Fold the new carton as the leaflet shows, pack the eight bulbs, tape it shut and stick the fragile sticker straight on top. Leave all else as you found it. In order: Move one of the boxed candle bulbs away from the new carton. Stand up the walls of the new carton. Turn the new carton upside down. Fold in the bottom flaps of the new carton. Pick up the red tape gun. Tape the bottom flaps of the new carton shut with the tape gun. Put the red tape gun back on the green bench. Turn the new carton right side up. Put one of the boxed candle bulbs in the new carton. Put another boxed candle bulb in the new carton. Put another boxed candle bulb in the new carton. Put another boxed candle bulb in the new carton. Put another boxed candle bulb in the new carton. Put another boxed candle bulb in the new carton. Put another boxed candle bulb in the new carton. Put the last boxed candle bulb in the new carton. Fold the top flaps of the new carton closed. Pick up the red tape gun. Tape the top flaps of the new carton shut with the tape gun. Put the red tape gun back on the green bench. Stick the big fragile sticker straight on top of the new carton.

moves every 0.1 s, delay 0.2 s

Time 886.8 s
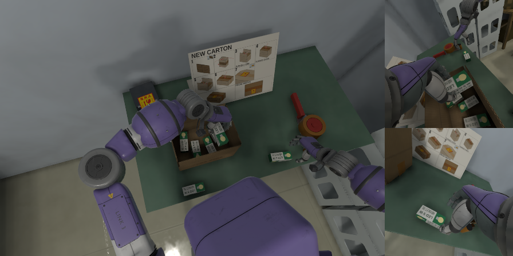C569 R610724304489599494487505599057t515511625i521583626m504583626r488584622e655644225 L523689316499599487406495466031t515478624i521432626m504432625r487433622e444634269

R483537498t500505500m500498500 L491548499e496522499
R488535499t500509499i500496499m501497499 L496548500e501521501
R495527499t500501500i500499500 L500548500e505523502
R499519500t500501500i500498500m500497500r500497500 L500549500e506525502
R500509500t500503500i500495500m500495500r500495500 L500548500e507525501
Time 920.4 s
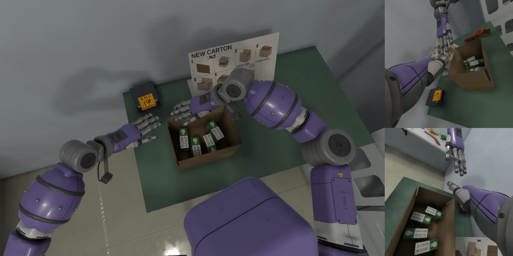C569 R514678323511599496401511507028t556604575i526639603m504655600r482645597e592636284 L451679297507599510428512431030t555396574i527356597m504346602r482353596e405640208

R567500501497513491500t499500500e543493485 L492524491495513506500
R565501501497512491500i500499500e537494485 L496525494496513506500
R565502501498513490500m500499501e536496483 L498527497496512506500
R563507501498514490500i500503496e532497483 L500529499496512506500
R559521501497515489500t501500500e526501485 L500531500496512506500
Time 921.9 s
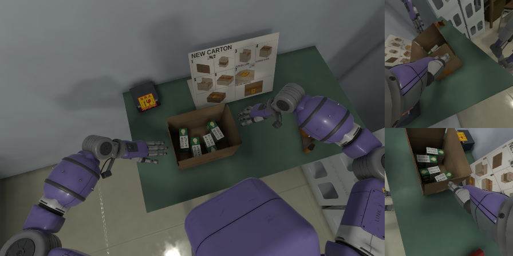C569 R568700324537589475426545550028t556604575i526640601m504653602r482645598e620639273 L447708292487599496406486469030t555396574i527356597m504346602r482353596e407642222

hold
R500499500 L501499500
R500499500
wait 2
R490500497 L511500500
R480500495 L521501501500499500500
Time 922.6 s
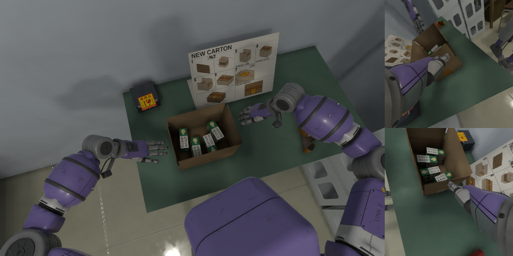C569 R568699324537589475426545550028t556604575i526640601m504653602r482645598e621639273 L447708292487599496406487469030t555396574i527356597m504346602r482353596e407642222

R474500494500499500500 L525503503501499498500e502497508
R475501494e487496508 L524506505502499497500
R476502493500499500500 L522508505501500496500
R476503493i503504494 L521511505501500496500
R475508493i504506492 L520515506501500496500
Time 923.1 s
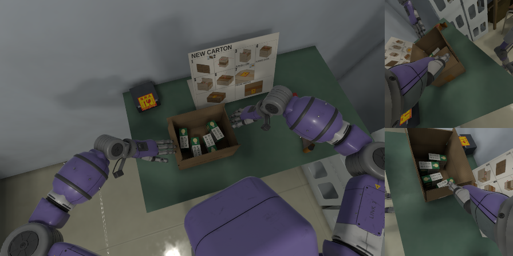C569 R557700321538589475426545550027t556604575i523638603m504653602r482645598e615638276 L459710294491600497406491468029t555396574i527356597m503348604r482353596e409641226

R476511493i505507491 L519517506501500496500m501498497
R478514493i506507490 L518519505501501496500
R481517494i506506490 L515520504502501496500m501496495
R484521495i507505491 L514522504502500496500m501497496
R486523496i505500497m501501499 L514523504502500495500m501497497
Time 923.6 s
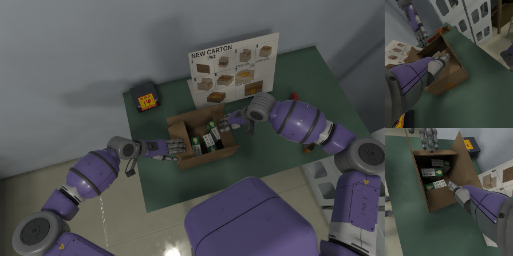C569 R546705317538589475426545550029t556604575i525643598m503653603r482645598e609641279 L468718297499600500405499468029t555396574i527356597m504348603r482353596e411645232

R490525497i500500501m503501498 L515521504502501493500m501499499
R494525498i498499503m504502498 L517520505503501492500m501499499
R497517499i497498504m505501498 L526516508503500492500e509512514
Ri499499502 L536511511502500492500m500501501e512511520
Re498498501 L542508512502500492500m499502503
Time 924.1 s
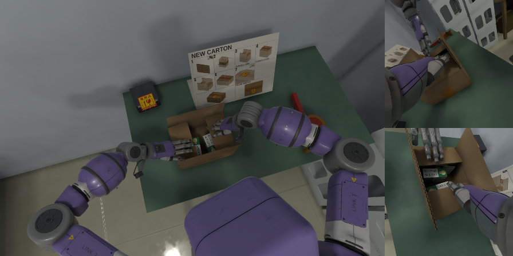C569 R542716316537590476425544550030t556604575i527644596m503654601r482645598e605647280 L477728299512599505406513468031t555396574i527356596m505344598r482353596e413651236

Rm503499501 L541508512503500492500i500501501m499502503r500502502
Rm503501500 L540508512504500492500r500501501
R500502499m502501500 L536511511503500492500
Rm502499502 L526512508503500492500r500501501
Rm501499501 L515515505503500493500t499500501r500501501
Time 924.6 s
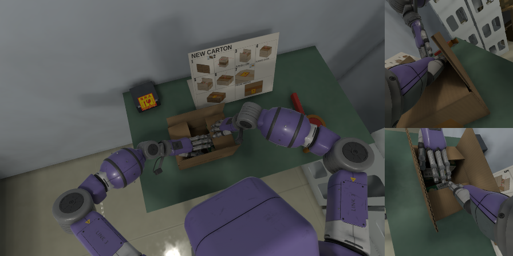C569 R542716316537590476425544549031t556604575i527644597m506656599r482645598e605646280 L499732306527596509409529469030t555396574i527356597m505346602r483354596e421660246

L509517503503500493500
R500498499500500500500m500499501 L508516503503500494500
R501483498503503504500m500498503 L505511502502499496500t500500501
R501466498506507508500m500497503
R500458499508509511500m499498502
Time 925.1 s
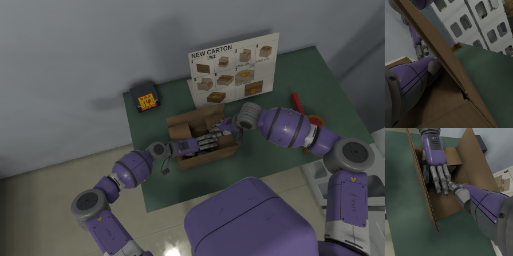C569 R541713316535591477425542551030t556604575i527643597m506655601r482645598e607645280 L505738308538592513413540470030t555396575i527356596m505345601r483355597e425672245

R497462500509509512500m499500500e522485489 Lt500500499m500502502
R490475506509509511500m499501499 Li499501501
R482489513510510510500 Lr500501501
R475503518510510510500 Lt498499500
R472508521511510510500 Lt498499500m500502503
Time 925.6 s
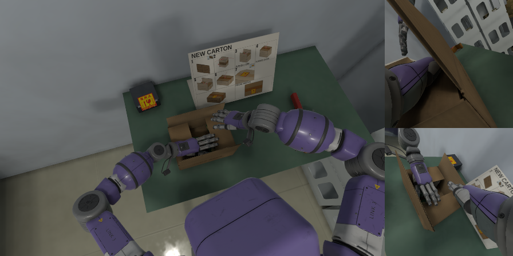C569 R537698318513598489429517568029t556604575i527643597m504653602r482645598e616640276 L505738308539591514414541470031t557397574i527356596m505346601r483355597e425673244

R472511521511509510500 Lt498499500i500501502m499502503
R473511519510508509500 Lt502501500r499501501
R481514514507506506500 Lt501501500m499502502
R491516507504503503500 Lt502501500i500500499m499501501
R499515499500501500500 Lt499500500i500501501m499501501
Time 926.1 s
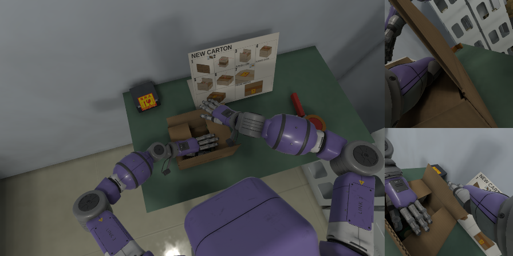C569 R523703328497600504440495579030t556604575i527643597m504653602r482645598e609648279 L505738308539591514414541470030t555396574i527356597m505346602r482355598e425673244

R502511492498500499500e501501500 Lt500500501i500500499m499502502
R503507489497500498500 Lt501500500i500501501
R504507488497500498500 Lt500499500m499503502
R504508488497500497500i500499501 Lt501500500
R504510487496500497500 Lm500503503
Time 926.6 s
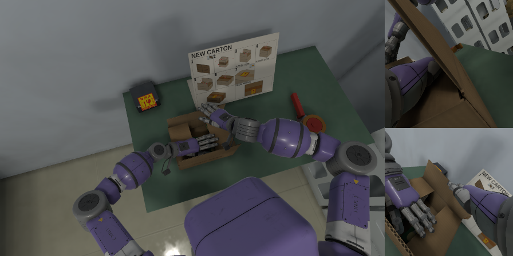C569 R523708325498600503440496580031t556604575i527646593m504653602r482645598e609649279 L505738308539591514414541470030t556396574i527357597m504346601r482355597e425673244

R505509484494499495500i501496505 Lt502501500m500501502
R506510481492499494500i501495506 Li500501501
R506511479490499492500i502494507 Lt501500500m500502503r501500501
R506512478488500491500i502493509m501497503 Lt499500500m500503503
R505509480486500489500i502493509m501497503
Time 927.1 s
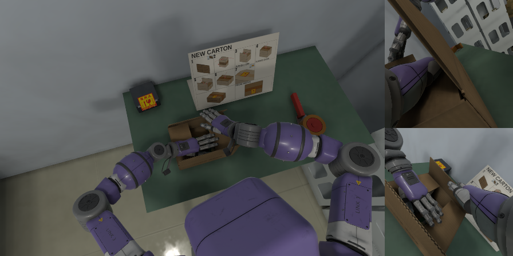C569 R526710317503600495440506580033t556604575i526648590m504655600r482645597e610649278 L506738308539591514414541470030t557397574i527357597m504346601r482355597e425673244

R503508483485499489500i502492510 L497501499t501500500i500501502m500503503r500501500
R502506489489499492500 L488496497498501505500t498499500r500502502
R501505494i501493509 L479490494497501509500i500501501m500503504r500500499e488470502
Ri501492509m501498503 L471485492497500510500i500500499
Ri501492509 L467485490497500509500m500501502r499497496
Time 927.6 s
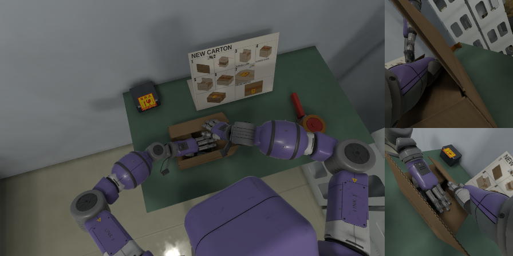C569 R527712310514597480442524578030t556604575i527645595m504654601r482645597e607647280 L501736307533594512411535470028t556396574i527358599m504348603r483358601e423668245

Ri501492509 L462488489497500508500
L457489488497500506500m500498498r500497496
Ri501493507 L454490487498500505500m500498497
L454491487498500504500e485485475
Ri500494506m501500500 L455491487498500504500
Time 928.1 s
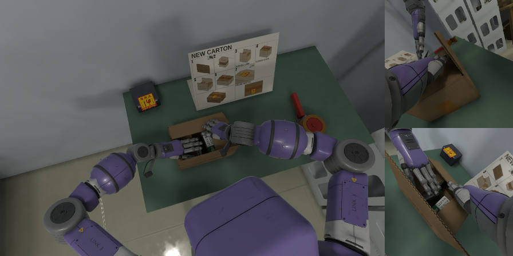C569 R527712310514597480442524578028t556604575i527642598m504652603r482645597e606647280 L481730301521597508408523468029t556396574i527357597m504348603r483358601e414657235

Ri500494505m500501499 L454491487498500505500
Ri500495505m500501498 L455492487498500505500
Ri500496504 L454491487498500505500
L454491487498500504500
R501503498497499498500i500496504 L457492488499500504500
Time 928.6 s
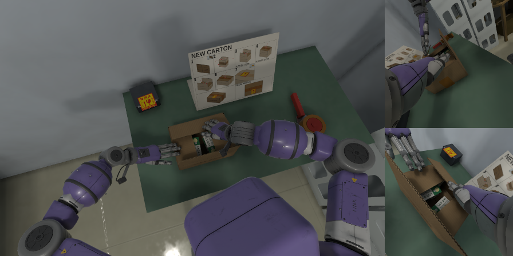C569 R527712310515597480442525578028t556604575i527642599m505653602r482645597e606647280 L457726293514599505406515468029t556396574i527357597m504347602r483358601e408651223

R501505497494499495500 L473495492499500503500
R500507496490500492500i500496504 L490498497
R500511497487500490500i501497504
R499511499488500491500i501497503m499499502 L500500501
R499500500491499494500m499499502e484495505 L497495500
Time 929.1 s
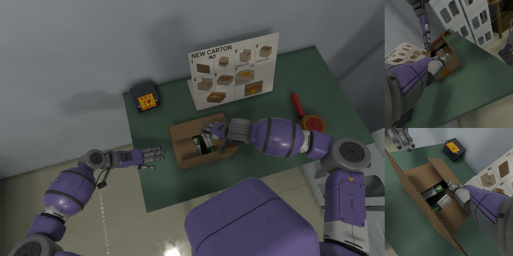C569 R528714309522593471445537575029t556604575i527641600m505654600r482645597e601647281 L445723290510599504406511468029t556396574i527357597m504347602r483358601e407649217

R499485503i500501498 L494489499
R499475508i499504496m500498503 L492485498
R497472511i499504496 L492485498
R497468512m500499502 L492486498
R497462511499500499500i500501499m500500499 L492486498
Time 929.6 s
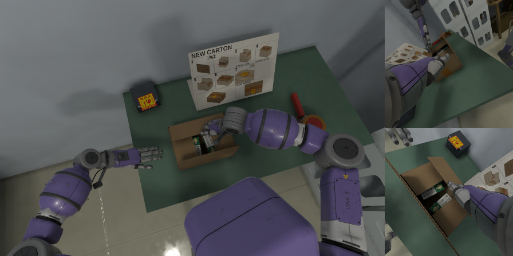C569 R527706311526590465446544572029t556604575i527643597m504654602r482645597e597642283 L442718289510599504406510468029t556396574i527357597m504347602r483358601e406647215

R504458506m500502497 L492486497
R511455500m500502497e509475496 L492485497
R522458495m500502497 L492486497
R527464493 L493487498
R520479495 L496492499
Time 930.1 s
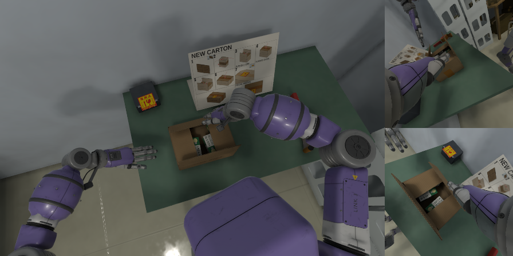C569 R531685313527589464446545571029t556604575i527644596m504652605r482645597e599632282 L438710287510599504406511468029t556396574i527357597m504347602r483358601e405645211

R508492498 L498497500
hold
hold
hold
R500500500
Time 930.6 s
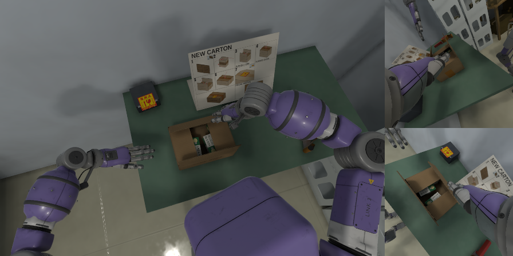C569 R536679312527589464446545571028t556604575i527644596m504651605r482645597e604630280 L437708287510599504406510468029t556396574i527357597m504347602r483358601e405645210

Li500502503m500500501
Lt502502501i499518513m500510509r500501500
Lt506504502i497542516m500535518r501518510
Lt506505504i497551507m501557512r503544512
Lt506505503i498542495m501553500r503556502
Lt505504502i499521494r502542493
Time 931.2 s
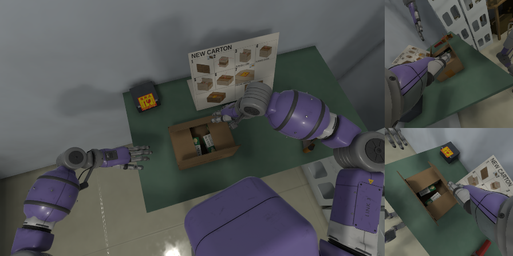C569 R536679312527589464446545571028t556604575i527644596m504651605r482645597e603629280 L437708287510599504406510468000t560399576i524397613m504382620r485379614e405645210

Lt503503501i500508496m500511496
Lt502502502i500503498m500505497r500506496
hold
Rt504498500i500499501 Lt500501501
Rt523479509i498496504r500499501
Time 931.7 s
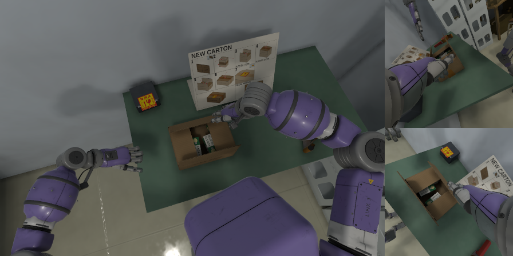C569 R536679312527589464446545571028t556604575i527644596m504651605r482645597e603629280 L437708287510599504406510468000t565404580i523420605m505415612r486421606e405645210

Rt529447525i496492507m500492503r502498502
Rt509415537i495490507m500484505r504491505
Rt466398532i496490507m500480503r504491505
Rt435410510i498494504m500491498r503490504
Rt446443495m500496498
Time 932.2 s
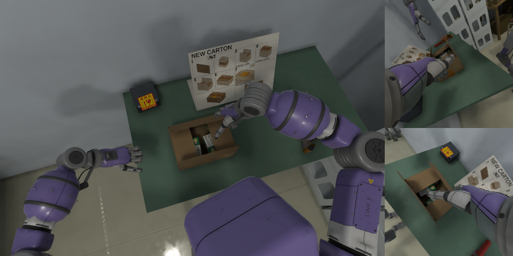C569 R536679312527589464446545571096t573522613i522633605m504635611r486637603e603630280 L437708287510599504406510468000t565404580i523420605m505416611r486421605e405645210

Rt469472488m500499498
Rt488490493
hold
Rt497500498
R512504503502506499500t499505504i500493506m500495505r500494505 L507490505502497501500
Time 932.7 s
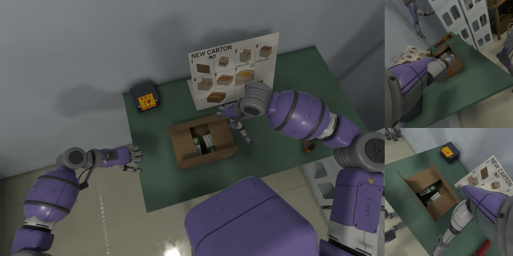C569 R536679312527589464446545571096t516464607i521630607m504631608r487631605e603630280 L437708287510599504406510468000t565404580i523420605m505416611r486421605e405645210

R532511508504517498500i500493505 L520473514504492502500
R548517512506526497500t500504504i500493505m500495504r500494505e533501486 L531459520507488503500
R555519514507529497500t500503503i500496503m500495504r500495503 L535453523508486503500
R555519514508529497500r500497502 L534453523508486503500
R553519513507529497500t500503502 L533455523508486503500
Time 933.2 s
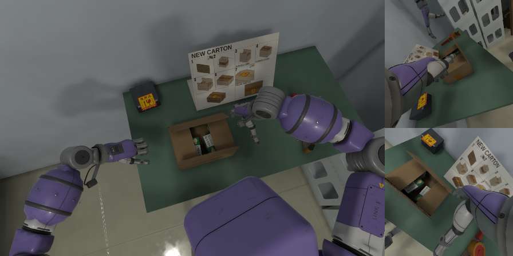C569 R552685317519591463473541587096t515469612i521622613m504625613r487624610e615630275 L447694295504599513411510455000t565405580i523420605m505416611r486421605e405643210

R554519514507529496500t500501500i500498501m500499500 L534454523508486503500e502492518
R553518513507528496500t500506503i500495502m500497501 L534455522507486502500e505488525
R554519513507529496500t500501500i500499500m500499500 L534454523508486502500e507486529
R553519513507529496500t500503502i500498501m500498501 L534455523508486503500
R552519513507528496500t500507504i500497502m500497501 L534456523508486503500
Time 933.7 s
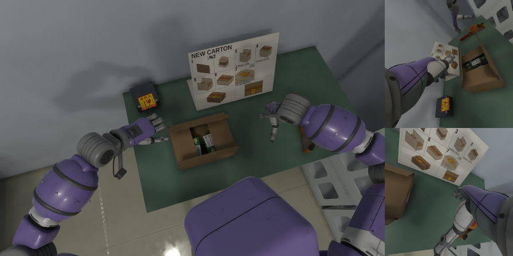C569 R579695324506595469524529593096t515474615i521618616m504621616r487623611e629635267 L464670307494596526424513436000t565405580i523420605m505416611r486421605e407638220

R552519513508528496500t500498499i500503499m500501500e511508491 L534455523508486503500
R553519513508529496500i500504498e509507492 L534455523508486503500
R553518513508529496500e507508493 L534454524508486503500
R552518512507528497500e503509497 L534455523508486503500
R552519512507528497500e500510501 L534456523508486503500
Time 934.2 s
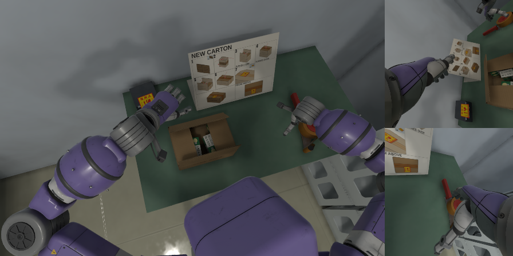C569 R606705332499598481569515571096t515473614i521621614m504621616r487623611e634639263 L481646320481591536441519421000t565405580i523420605m505416611r486421605e417627242

R552519512507529496500e497511503 L534456523508486503500e543466534
R551519512507528496500e494512506 L534456524508487503500e546466529
R551519513508528496500e490512509 L534455524508487503500e551466525
R551520513507528496500 L534457524508486504500e555470522
R540514510506523497500 L527464518507489503500e546475514
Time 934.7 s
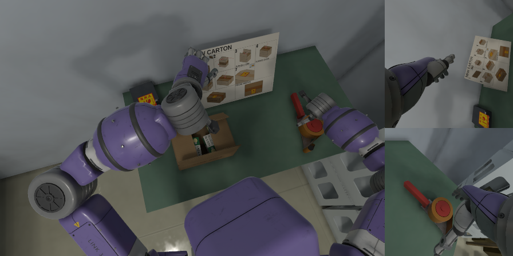C569 R633715339498600494596504529096t515472614i521621614m504621616r487623611e632645264 L498623333466585541461527412000t565405580i523420605m505416611r486421605e440610259

R521508505503512498500 L514482509
hold
hold
L499501500500500500500
hold
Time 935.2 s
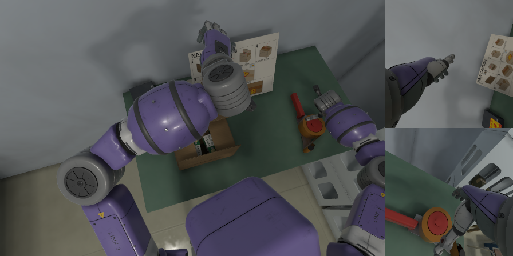C569 R644718341500600500600500508096t515472614i521621614m504621616r487623611e628649267 L504614337460581542469531410000t565405580i523420605m505416611r486421605e452604263

hold
hold
hold
R499500501 L499500500
hold
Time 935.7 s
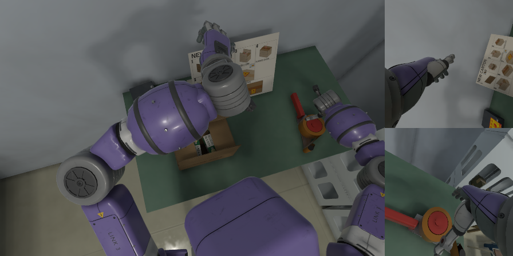C569 R644719342500600500600500509096t515472614i521621614m504621616r487623611e628648267 L504614338460581542469531410000t565405580i523420605m505416611r486421605e452604263

hold
hold
R499516499
R498532498
R498540498 L500501501
R500535500t500503502i500497502m500497502r500497502
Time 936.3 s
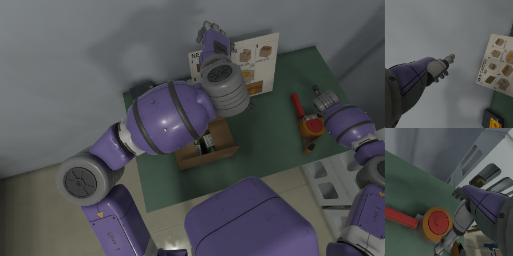C569 R644723341500600500600500509096t515472614i521621614m504621616r487623611e626652268 L504614337460581542469531410000t565405580i523420605m505416611r486421605e452604263

R500526500t500504502i500498501m500499500r500495504
R500518500t501514506i500492503m500496501r500496503
R500513500t500502502i500497502m500498502
R500512500t500506503i500496502m500497501
R500508500t500495498i500504499m500501501
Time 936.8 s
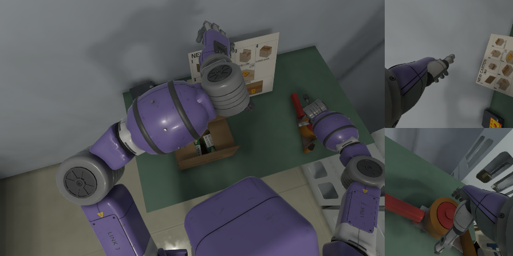C569 R643737341500600499600500509096t515480618i521616616m504618617r487618615e622659270 L504614338460581542469531410000t565405580i523420605m505416611r486421605e452604263

Rt500501500i500501500m500499500
R500500500t500512504i500493503m500495502
Rt500499500i500496503m500497503r500497502
Rt500500501i500498502m500498503r500495503
Ri500500502m500498503r500495503
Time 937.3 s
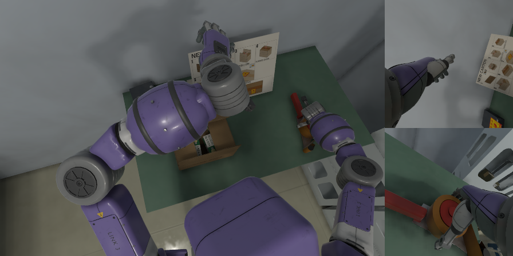C569 R643740341500600500600500509096t515485620i521613619m504615619r487618615e621661270 L504614338460581542469531410000t565405580i523420605m505416611r486421605e452604263

Ri500496503m500495503r500495503
Ri500493504m500494503r500496503
Rt500504503i500497501m500494503r500496503
Ri500499500m500495502r500495502
Rt500501500m500495501r500494501
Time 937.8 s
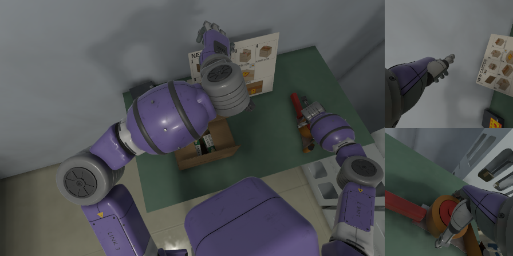C569 R644740341500600500600500509096t515482620i521612622m504609624r488611620e621660270 L504614338460581542469531410000t565405580i523420605m505416611r486421605e452604263

Rm500495500r500494501
Rm500495500r500495500
Rm500495500r500494500
Rt500510503i500491503m500497500r500496500
Rt500527506i500481506m500492501
